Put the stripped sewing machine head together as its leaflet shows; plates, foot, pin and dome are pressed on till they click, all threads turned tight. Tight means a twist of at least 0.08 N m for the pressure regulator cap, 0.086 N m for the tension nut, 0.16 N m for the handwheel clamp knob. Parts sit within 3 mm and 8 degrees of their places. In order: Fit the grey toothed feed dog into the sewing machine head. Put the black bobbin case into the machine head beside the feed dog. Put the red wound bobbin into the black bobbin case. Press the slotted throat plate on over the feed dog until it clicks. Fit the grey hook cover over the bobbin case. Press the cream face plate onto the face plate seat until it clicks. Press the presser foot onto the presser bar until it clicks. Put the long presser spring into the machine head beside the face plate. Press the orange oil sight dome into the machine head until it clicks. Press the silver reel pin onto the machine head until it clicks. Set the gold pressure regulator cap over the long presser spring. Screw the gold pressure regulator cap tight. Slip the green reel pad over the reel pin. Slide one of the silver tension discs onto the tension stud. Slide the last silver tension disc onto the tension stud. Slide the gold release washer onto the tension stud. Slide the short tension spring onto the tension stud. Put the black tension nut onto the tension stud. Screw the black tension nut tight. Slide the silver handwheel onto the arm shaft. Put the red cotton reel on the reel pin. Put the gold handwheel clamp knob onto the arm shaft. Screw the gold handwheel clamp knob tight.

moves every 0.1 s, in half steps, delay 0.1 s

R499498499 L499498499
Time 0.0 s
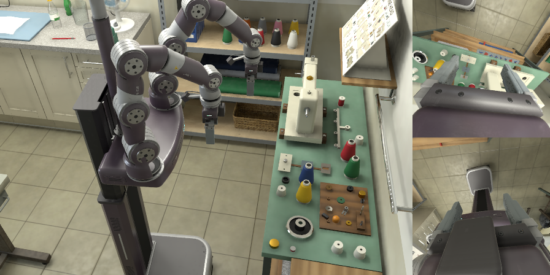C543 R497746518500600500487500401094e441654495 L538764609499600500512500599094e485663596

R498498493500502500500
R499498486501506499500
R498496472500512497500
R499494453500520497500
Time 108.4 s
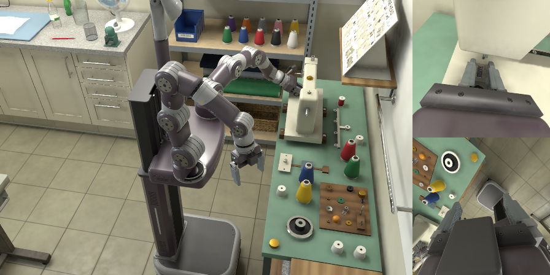C543 R528779496512599493416507446094e465692527 L625842701586547481479500402026e543765675

hold
L493492499
L486482501500500500511
L465476506
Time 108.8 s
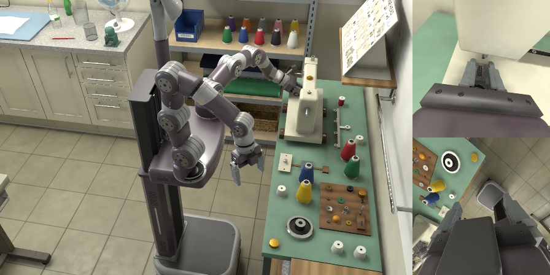C543 R528779496512599493416507446094e465692527 L624841701586547481479500402026e543764675

L441476506499500501509
L430466497492498503500
L434458481485494505500
L450452463478488507500
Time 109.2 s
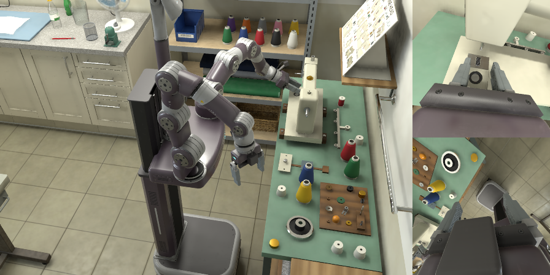C543 R528779496512599493416507446094e465692527 L610834701586548481482494402046e536751677

L464446447471486509505
L471444439468486509500
L472444438468486509500
L472444438468484509500
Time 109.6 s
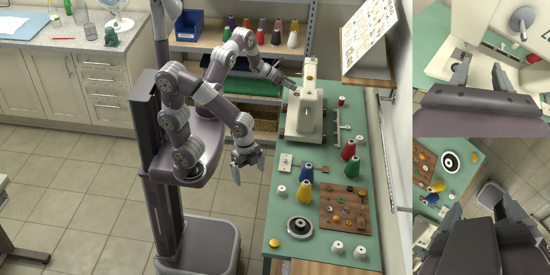C543 R528779495512599493416507446094e465692527 L603822689585549481494472404051e532735671

L472444435468484509505
L473446434468484509500
L475450435468484509503
L475452435468484509500
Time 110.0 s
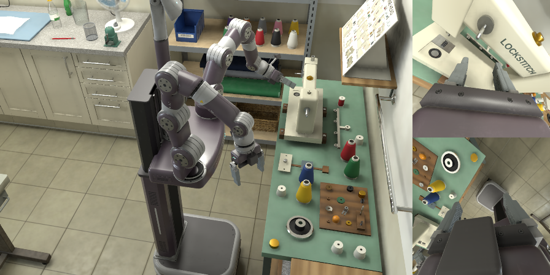C543 R528779496512599493416507446094e465692527 L598811676585550481510450414059e528721661

L476452433468484509500
L478454432469484508500
L480456429469484508505
L483460432468482509500
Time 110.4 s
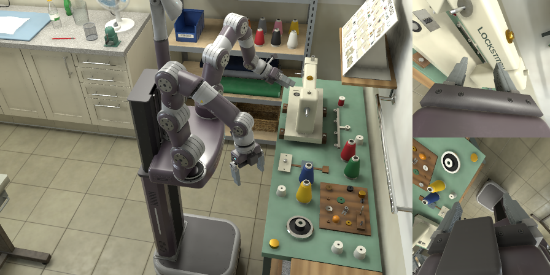C543 R528779496512599493416507446094e465692527 L593802664584550481522435427064e524712652

L486466431469482510500
L490470430471484509500
Re500502500 L493474430471482509505e487468454
L497480431469482510500e490474457
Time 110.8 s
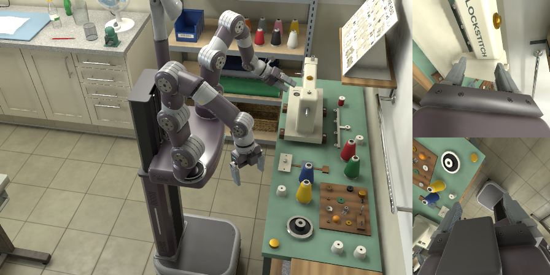C543 R528779495512599493416507446094e465692527 L591795649583552481536423447069e519704640

L499484432469482510500
L503488433469482510500
L503492433469484510505
L506496433472484510500
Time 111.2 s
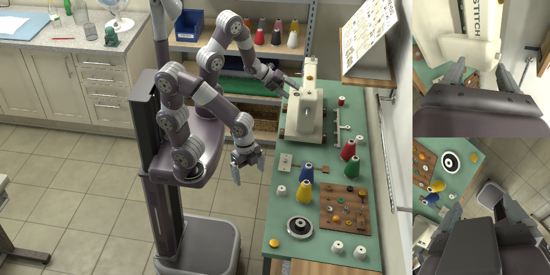C543 R528779495512599493416507446094e465692527 L591792633581555481550417475074e516698629

L507500434471482512503
L508504437471482512500
L509508439471482512500
L509512439472482513500
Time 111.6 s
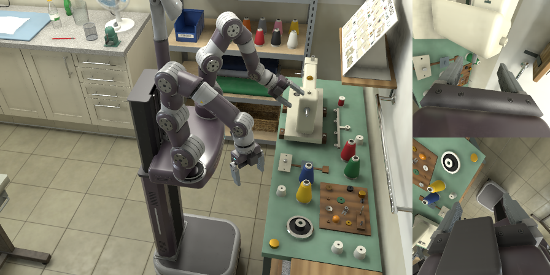C543 R528779495512599493416507446094e465692527 L593793619579558481559419501077e517697622

L509514441472482513503
L509516444475482513500
L509520444474480514500
L510522447474480514500
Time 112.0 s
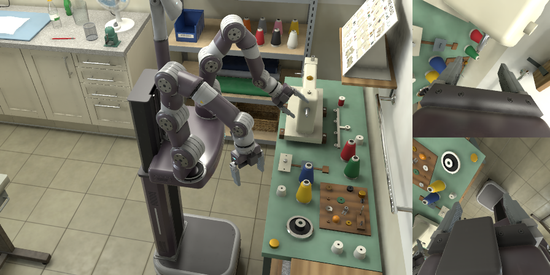C543 R528779495512599493416507446094e465692527 L596797606576562481565429526080e521699616

L510526450475480513500
L508530451475478513500
L509534454477478514500
L509538460477478514500
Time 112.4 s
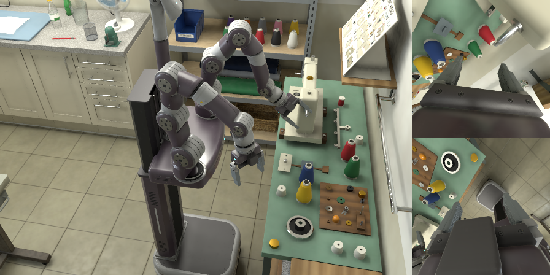C543 R528779495512599493416507446094e465692527 L598804595572567481566443549080e527702610

L508540464477478514500
L508544467477476514500
L507546471478476515500
L507550477478476515500
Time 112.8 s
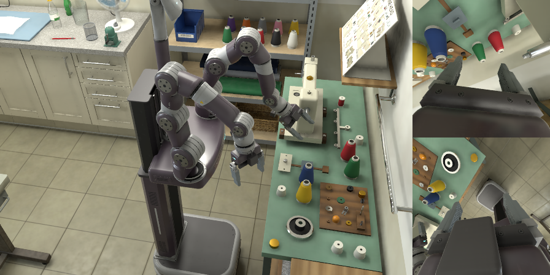C543 R528779495513599494416507446094e465692527 L600812589568571482561458567080e533706606

L507552480480476514500
L507554483481474515500
L506556484481474515500
L505558486481474515500
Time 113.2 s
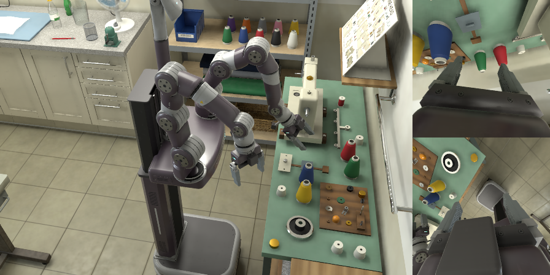C543 R528779495513599494416507446094e465692527 L602826584562577485548478585080e544716599

L505556486482474514500
L505554488482474514500
L504550490484478512500
L501540493488482508500
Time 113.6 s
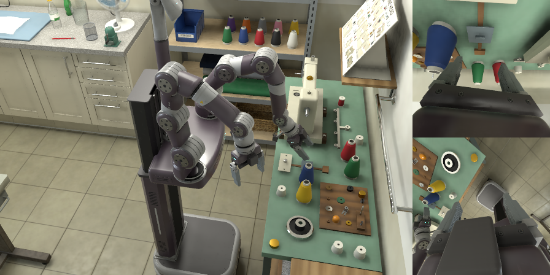C543 R528779495512599494416507446094e465692527 L604837581557581486534492594080e549723596

L501526496492488506500
L500514497495494503500
L499506499496496502500
L500502500
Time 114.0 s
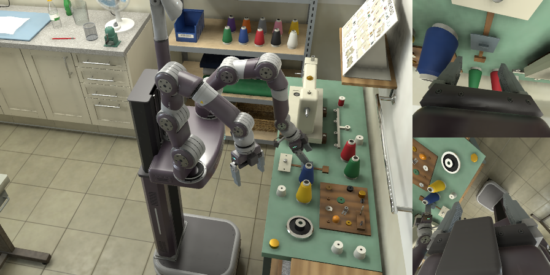C543 R528779495512599494416507446094e465692527 L604843580555582486526499597080e553728595

hold
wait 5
L497498503
hold
hold
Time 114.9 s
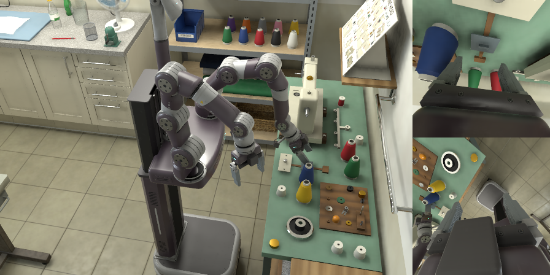C543 R528779495512599494416507446094e465692527 L604843580555582486526500597080e553729595

hold
L501508499500500500486
L506518500500500500460
L510528498
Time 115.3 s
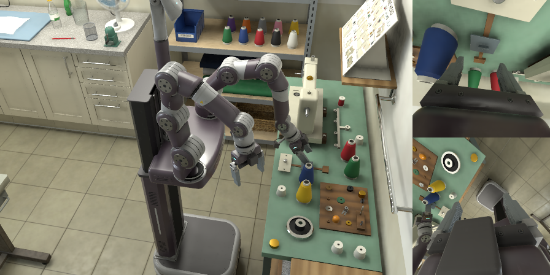C543 R528779495512599494416507446094e465692527 L605846580555582486526500597043e554731595

L511534496500500500494
L505534497
L500526500
L499518501
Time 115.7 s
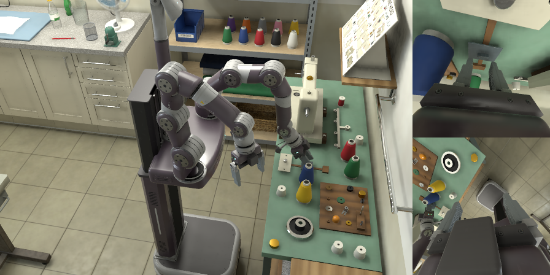C543 R528779495512599494416507446094e465692527 L607853580555582486526500597037e558737593

L499510501
L499504501
hold
hold
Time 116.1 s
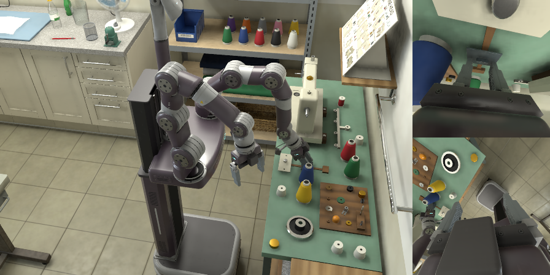C543 R528779495512599494416507446094e465692527 L607854580555582486526500597037e558739593

hold
L499498499
hold
L497498500
L497498500501500499463
hold
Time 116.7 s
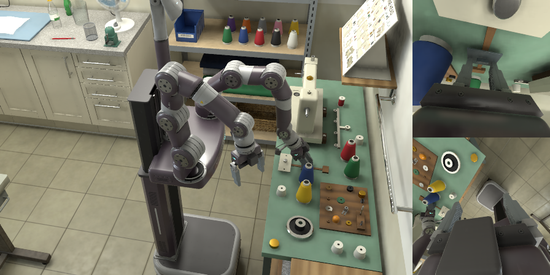C543 R528779495512599494416507446094e465692527 L607854580555582486526500597037e558739593

hold
hold
L499496501
L499490501
L499482501
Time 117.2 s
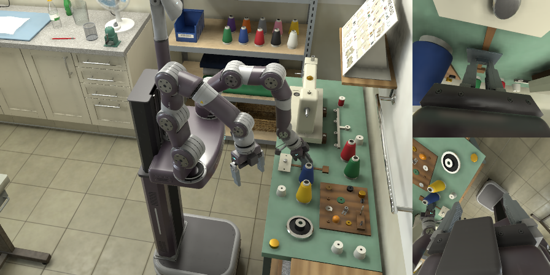C543 R528779495512599494416507446094e465692527 L607854580555582486526499597023e558738593

L497476500
L497474500
L497480500
L500486500
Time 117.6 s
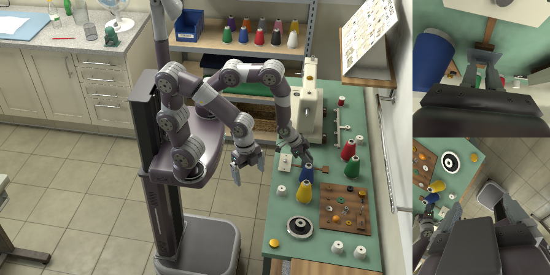C543 R528779495512599494416507446094e465692527 L606849580555582486526499597023e556734593

hold
L499498501
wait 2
L491492510499496501500
L482484524499490504500
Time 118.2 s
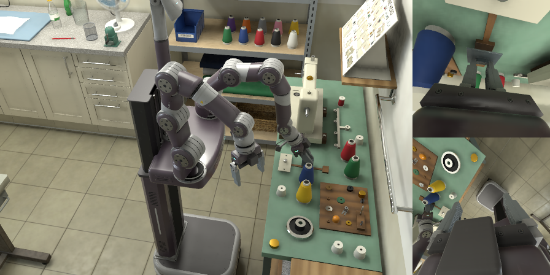C543 R528779495512599494416507446094e465692527 L607849580555582486526499597023e556734594

L469474544498484509500
L456464565496476510500
L447458578496470510500
L446456585496470510500
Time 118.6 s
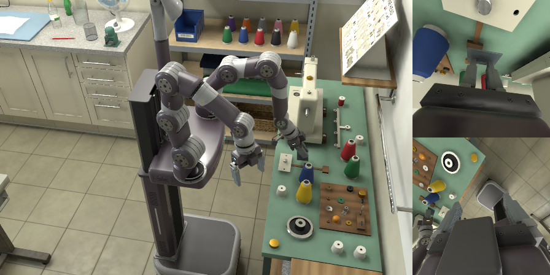C543 R528779495512599494416507446094e465692527 L599842591552585492511503599023e551724601

L446460591498470509500
L449466597500472506500
L457476603503474503500
L465484608504476501500
